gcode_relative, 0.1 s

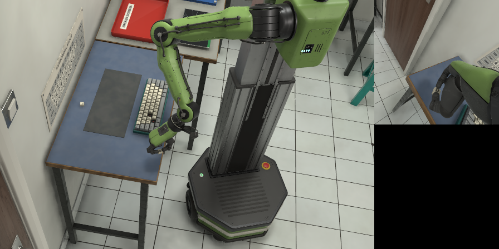R 147 -486 64, -1 2 -100, 12 -99 -2, 5, tips 18 32 106, 19 60 109, 6 44 63, -10 43 56. Base. Camera 1098 -745 1517, -58 21 -79, 22 97 10

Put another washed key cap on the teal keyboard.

G91 G1 X-2.2 Y2.9 Z2.6 A-0.6 B-0.1 C-2.3 S0.0
